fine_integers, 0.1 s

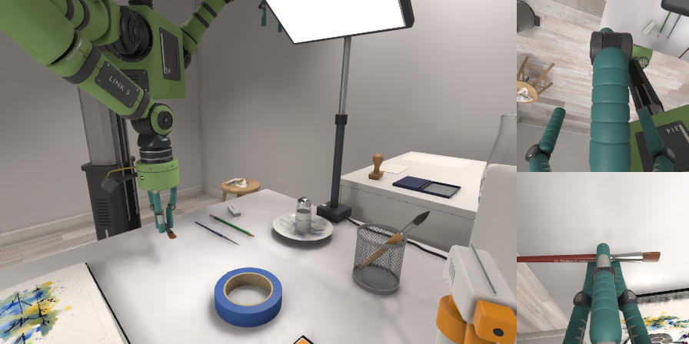R 196 -337 57, 0 0 -100, 91 -40 0, 14. L 455 36 524, 0 0 -100, 0 -100 0, 102. Camera 430 -883 336, -4 96 -27, 100 5 0
19571,-33676,5726,26305,17135,2,1415,45498,3576,52405,31415,33,2,10200

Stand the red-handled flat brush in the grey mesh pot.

19587,-33567,6988,26323,17141,0,28,45512,3600,52394,31411,35,2,10200
